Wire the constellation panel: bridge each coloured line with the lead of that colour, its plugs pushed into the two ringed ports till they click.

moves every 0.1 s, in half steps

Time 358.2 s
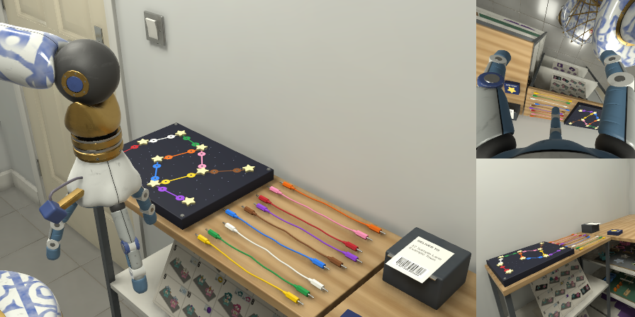C529 R452620407500600499448501585142t500418647i571541647m429541647e372549420

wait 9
R500502500
R500510500498500499500t500506500i495497500m505497500
R500524500496500498500t500512500i490494500m510494500
R499544502494498495500t500511500i490494500m510494500
R499562502490498493500t500509499i491495499m509495499
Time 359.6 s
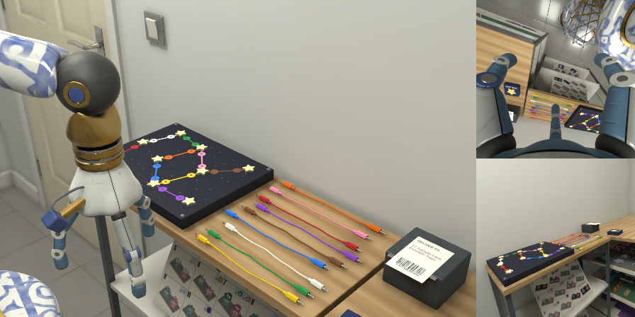C529 R452626407502600497447504585126t500429647i562536647m438536647e372549420

R497568501488498492500t500506500i491495500m509495500
R499566502490498493500t500505500i490495500m510495500
R500552500492498494500t500506500i490494500m510494500
R500534500t500507500i490494500m510494500
R500514500t500508500i490494500m510494500
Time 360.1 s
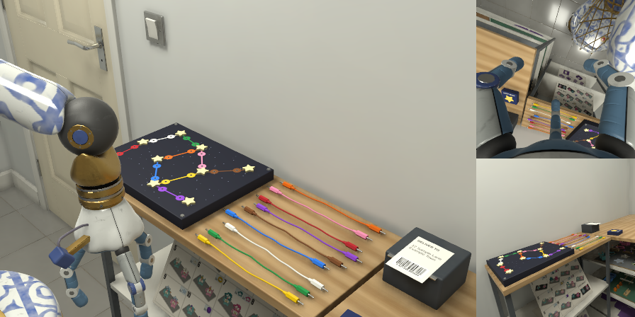C529 R452641407507599489446513583099t500438647i548528647m452528647e372549421

R500504500498500499500t500508500i490494499m510494499
Rt500508500i490494496m510494496
Rt500508500i490494491m510494491
Rt500509500i489494487m511494487
Rt500510497i490494490m510494490
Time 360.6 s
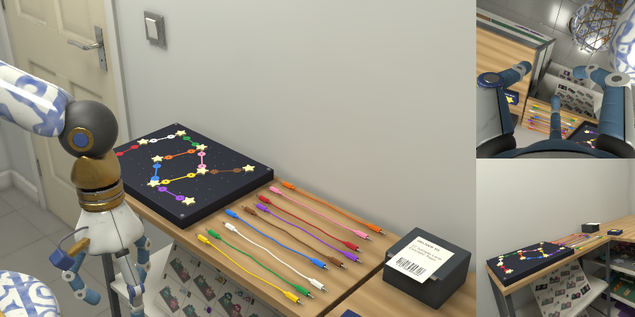C529 R452641407507599488446514583069t500450647i533519641m467519641e372549421

Rt500512492i496498494m504498494
Rt500512489i497498498m503498498 B502501501
Rt500512489i497498499m503498499 B509505506
Rt500509495i498499499m502499499 B518510512
Rt500501503i494497498m506497498 B527516518
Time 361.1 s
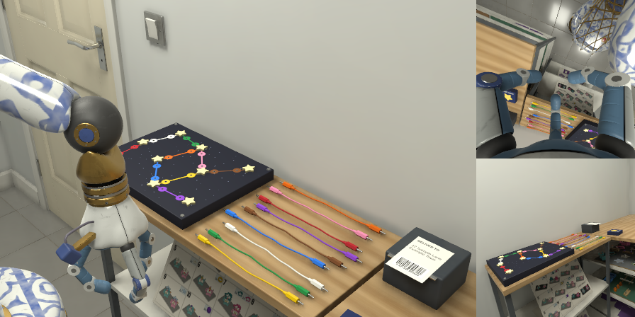C529 R454641412508599489445514582042t500470634i525514632m475514632e374549424

Rt500496502i499500500m501500500 B534520523
Rt500500497 B540523527
Rt500503495 B543525529
Rt500505497 B544526530
Rt500499500i499499500m501499500 B542525529
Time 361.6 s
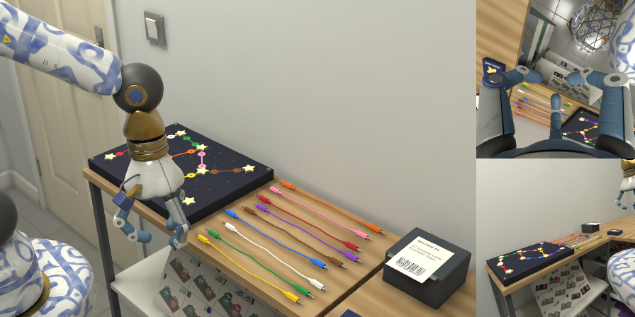C529 R465641443509599489437514576040t500471633i523514632m477514632e384549447

Rt500502500i500500501m500500501 B539523527
B534520523
Ri501500500m499500500 B528516519
B519511513
B509505506
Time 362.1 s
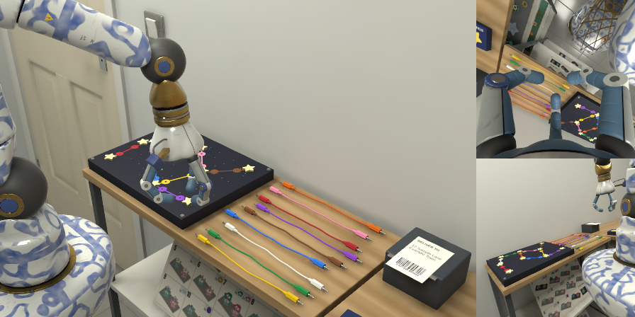C529 R471641468510599490431514571039t500472633i524514633m476514633e390549466

hold
hold
hold
hold
R514506505498500499500
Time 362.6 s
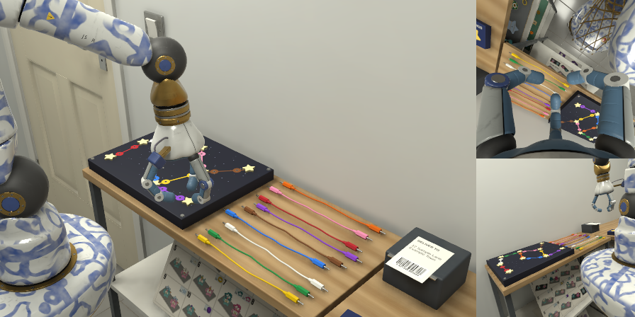C529 R471641469510599490431514571039t500472633i524514632m476514632e390549466

R532516514495500496500
R559530524493500492500
R581540532490500490500
R597548540490500487500
R608554546488500486500
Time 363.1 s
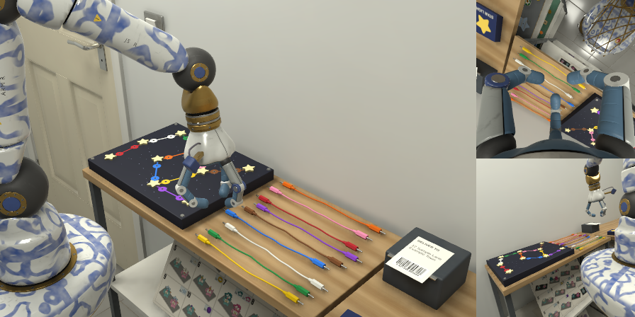C529 R485648474514598484432522570039t500472633i524514632m476514632e409550471

R613556549486500485500
R616558549486500485500
R614558547488500483500
R613558546486500482500
R613556546486498482500
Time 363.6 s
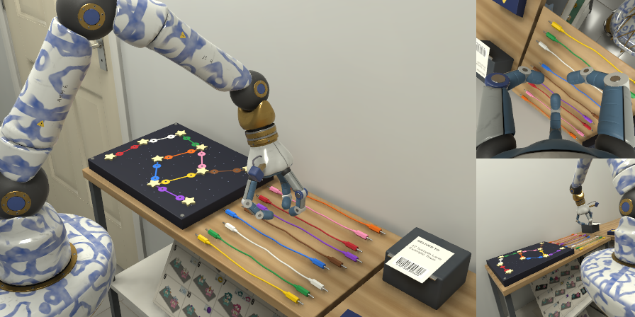C529 R519665487527592470436540566039t500472633i524514632m476514632e439562483

R614556547488498483500
R611558545488500483500
R602558541488500483500
R582554534490498487500
R561548525493498490500
